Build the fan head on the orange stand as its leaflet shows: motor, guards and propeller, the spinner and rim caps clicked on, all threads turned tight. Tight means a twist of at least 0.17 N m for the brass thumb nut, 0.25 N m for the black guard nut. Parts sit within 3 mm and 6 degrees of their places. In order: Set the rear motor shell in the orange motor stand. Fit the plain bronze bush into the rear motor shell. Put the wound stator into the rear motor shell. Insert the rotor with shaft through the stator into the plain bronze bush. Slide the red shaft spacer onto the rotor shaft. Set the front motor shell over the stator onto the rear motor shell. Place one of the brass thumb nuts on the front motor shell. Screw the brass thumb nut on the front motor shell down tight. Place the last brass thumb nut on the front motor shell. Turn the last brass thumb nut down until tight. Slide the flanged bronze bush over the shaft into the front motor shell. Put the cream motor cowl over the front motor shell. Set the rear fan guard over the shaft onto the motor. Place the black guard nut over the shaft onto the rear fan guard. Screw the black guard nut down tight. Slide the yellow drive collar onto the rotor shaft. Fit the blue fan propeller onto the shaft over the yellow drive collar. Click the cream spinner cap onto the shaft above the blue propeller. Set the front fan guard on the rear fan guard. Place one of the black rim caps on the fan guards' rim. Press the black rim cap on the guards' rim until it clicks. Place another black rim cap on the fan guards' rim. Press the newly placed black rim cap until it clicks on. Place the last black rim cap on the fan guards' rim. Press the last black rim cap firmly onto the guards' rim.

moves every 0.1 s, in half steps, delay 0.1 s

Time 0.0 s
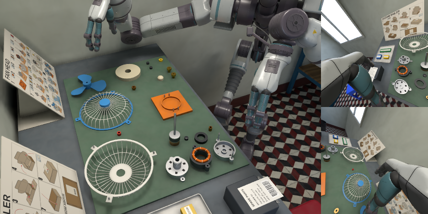C543 R440631502500600500460499408119t521486652i530630654m506630655e456669590 L570643410500600500540500592119t522514652i530370654m506370654e690627424

hold
R500496500 L500496500
R500490500e499484511 L500488500e494510499
R502480501e499468522 L502478501e487512500
R501470503e500456525 L502470501e486506501
R501460503e500450521 L500462500e487492502
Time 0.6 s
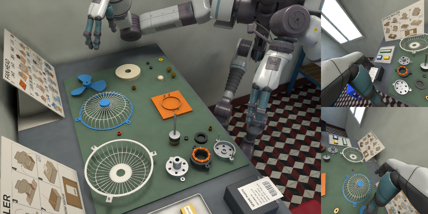C543 R440628502500600500460500408119t521486652i530630654m506630655e455666592 L570640410500600500540500592119t522514652i530370654m506370654e688628424

R499452502e500444518 L499454502e486484504
R500446500e499438515 L500446500e485478503
R498446504e499440515 L501446503e486476504
R500502504 L501500507e500498500 B500500500
hold
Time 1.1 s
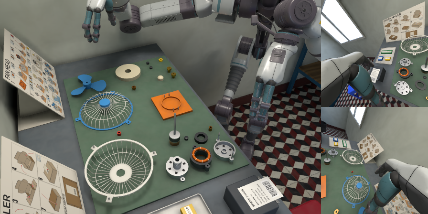C543 R441621501499600500460500408119t521486652i530630654m506630655e455656595 L571634409500600502540498592119t522514652i530370654m506370654e685628425

hold
hold
hold
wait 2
Li502500500m501500500
L498498504i503500500m502500500
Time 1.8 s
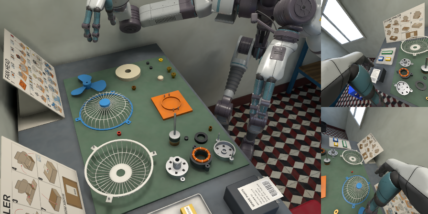C543 R440620501500600500460500408119t521486652i530630654m506630655e455655594 L571632410500600500540500592119t522514652i530370654m506370654e686626425

Li503500500m503500500
hold
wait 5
Ri502500500m501500500
Ri503500500m502500500
Ri503500500m503500500
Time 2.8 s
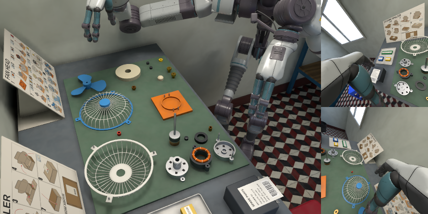C543 R440620501500600500460500408119t521486652i531629654m506630655e455655594 L571632410500600500540500592119t522514652i533371654m509370654e686626425

hold
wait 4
B504504500
B511510500
B520518500
B527526500
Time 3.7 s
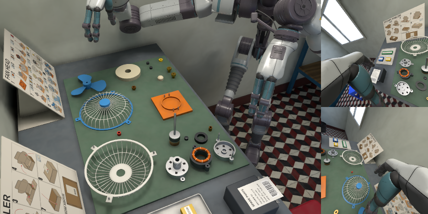C543 R441620501500600499460499408119t521486652i533629654m509630655e456655593 L571631409500600499540500592119t522514652i533371654m509370654e687625422

B533531500
B536534500
B536534500
B533531499
B529527499
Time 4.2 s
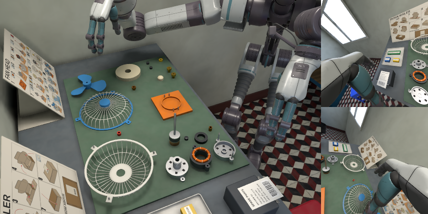C543 R448620479500600500460500408119t521486652i533629654m509630655e463655572 L579632387500600500540500592119t522514652i533371654m509370654e694626401

B522521500
B514513500
hold
hold
hold
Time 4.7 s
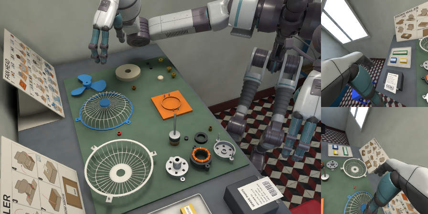C543 R453620465499600500460500408119t521486652i533629654m509630655e468655559 L583633373500600500540500592119t522514652i533371654m509370654e698626388

hold
hold
hold
hold
hold
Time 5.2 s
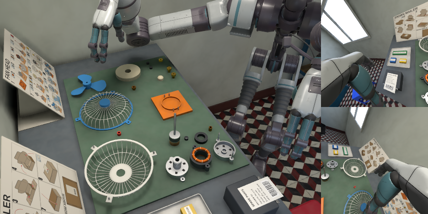C543 R453620466500600500460500408119t521486652i533629654m509630655e468655559 L583632374500600500540500592119t522514652i533371654m509370654e698626389

hold
hold
hold
hold
hold
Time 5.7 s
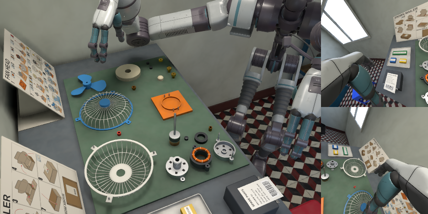C543 R453620467500600500460499409119t521486652i533629654m509630655e468655559 L583632375500600500540500592119t522514652i533371654m509370654e698626389

R500502500e503498504 L500502500e502496501
Re504498505 L500502500e504494502
Re505496507 Le505492503
Re505496507 Le505490503
Re507494508 L500502500e507488504
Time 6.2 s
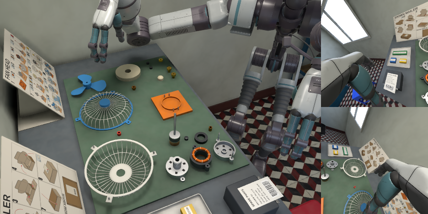C543 R453620466500600499460499409119t521486652i533629654m509630655e468655560 L583632375500600500540500592119t522514652i533371654m509370654e699624389

R500502500e510494507 Le509486505
Re511494508 Le508484506
Re511494508 Le508484506
Re510492510 Le510482507
R500502500e512490511 L500502500e510480507
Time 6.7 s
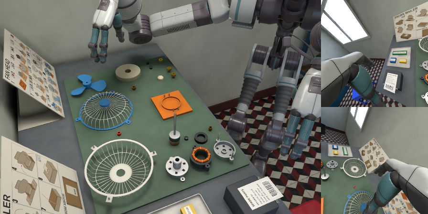C543 R453620466500600499460499408119t521486652i533629654m509630655e471653562 L583632375500600500540500592119t522514652i533371654m509370654e700621390

Re514490512 L500502500e511478508
Re515490510 L500502500e511476508
Re515490510 Le511476508
R500502500e515490510 Le509476509
Re518490509 Le509478509
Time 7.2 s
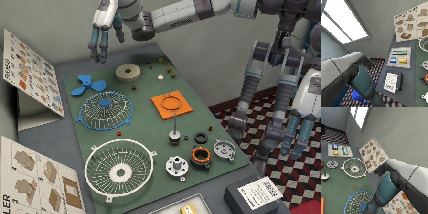C543 R452621466500600499460499409119t521486652i533629654m509630655e474651565 L583632375500600500540500592119t522514652i533371654m509370654e703615392

Re519488510 L500502500e510476510
Re518486512 Le511472513
R502502501e519486510 Le510470512
Re521486511 Le510472512
Re521484511 Le510470515
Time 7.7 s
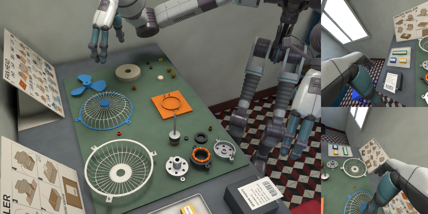C543 R453621466500600500460499409119t521486652i533629654m509630655e479648568 L583633375500600500540500592119t522514652i533371654m509370654e705608395

Re523482512 Le509468516
Re523482512 Le509464516
Re523480512 Le508464518
Re526480511 Le508464518
R499498502e526478511 L499498502e508462520
